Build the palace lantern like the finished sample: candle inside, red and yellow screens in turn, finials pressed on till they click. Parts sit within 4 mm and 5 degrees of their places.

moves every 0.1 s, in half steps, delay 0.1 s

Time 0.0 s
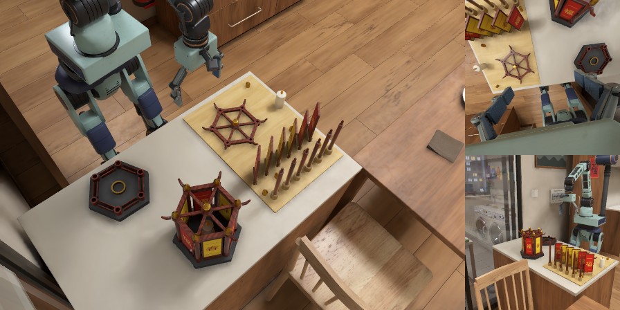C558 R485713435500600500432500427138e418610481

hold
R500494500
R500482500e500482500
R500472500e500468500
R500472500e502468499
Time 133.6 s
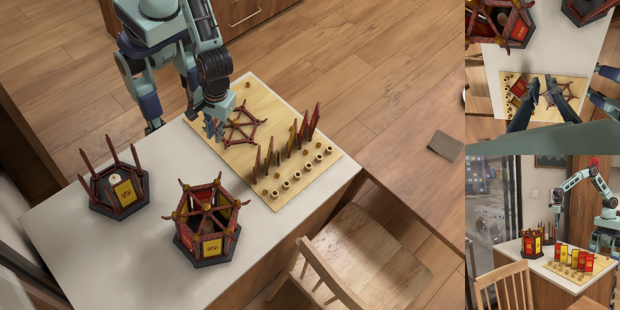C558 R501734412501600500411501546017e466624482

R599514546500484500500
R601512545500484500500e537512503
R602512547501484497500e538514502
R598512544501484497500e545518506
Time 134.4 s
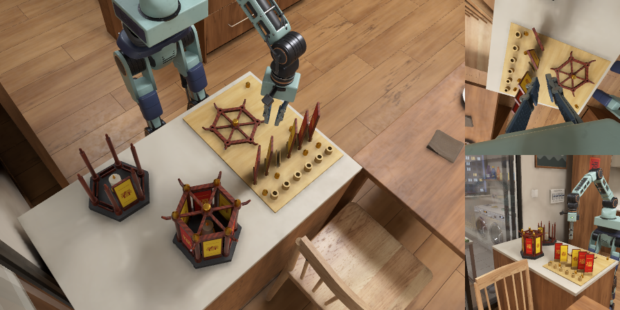C558 R545739433500600500403500522020e486631485

R599514546499482498500
R596514543499484498500
R580520538500488500500
R557528526500490500500
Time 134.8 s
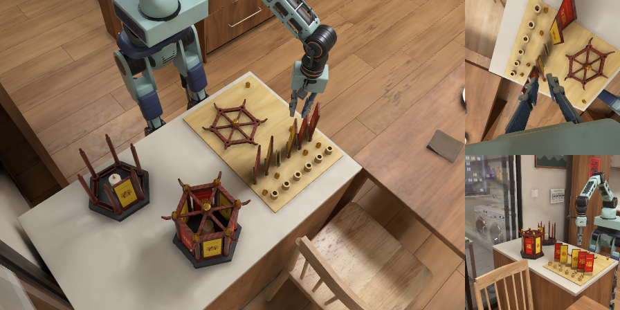C558 R566742443500600500401500510024e498639488

R531530514499494498500
R513528505
R501518502
R500508500
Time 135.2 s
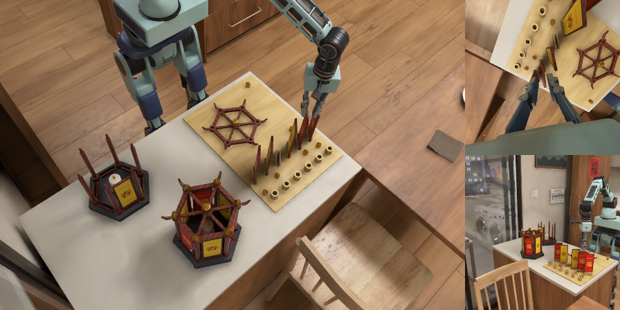C558 R574748447500600500400500506024e504645488

hold
hold
hold
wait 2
R500508500
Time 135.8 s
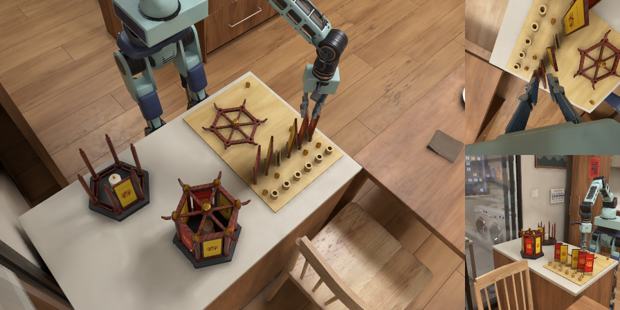C558 R574749447501600500400501506024e504645488

R500518500
R500528500
R500532500
R500528500
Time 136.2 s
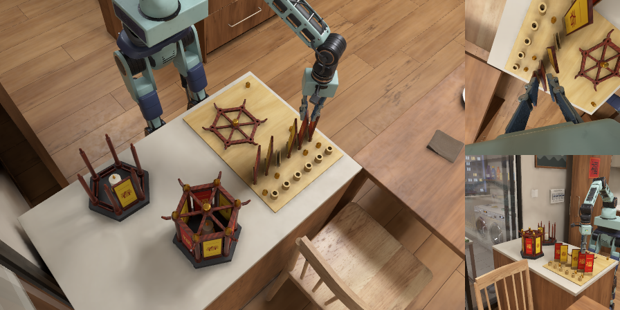C558 R574753447501600500400501506024e505646488

R500518500
hold
R500502500
R500500500500500500476
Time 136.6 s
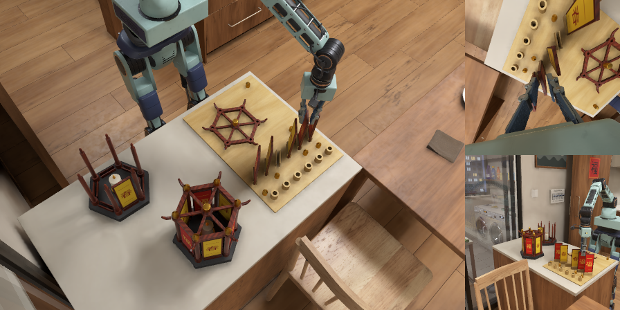C558 R574757447501600500400501506024e506648487

hold
hold
hold
hold
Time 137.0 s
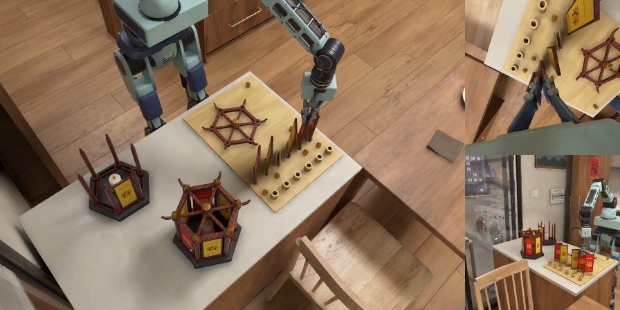C558 R574757447501600500400501506007e506648487

hold
hold
hold
R500484500
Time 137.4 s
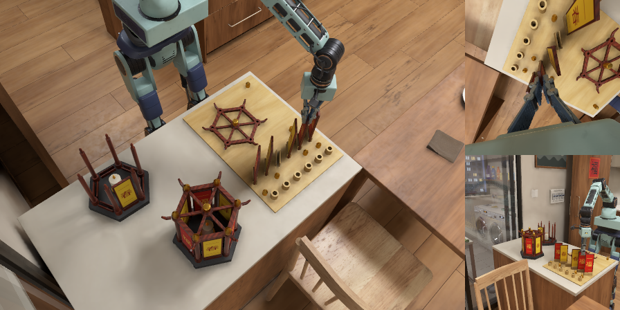C558 R574757447501600500400501506006e506648487

R501468502
R496454506500498500500
R491448513
R477444531500494500500
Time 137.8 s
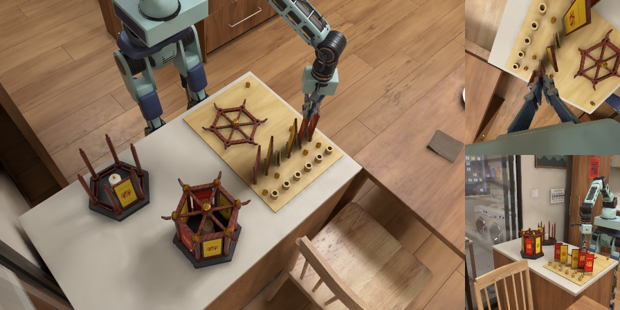C558 R574749448501600499400501505006e505645488

R466444549500490500500
R456446552501490502500e453434527
R449452542501494502500
R448464516503494501500
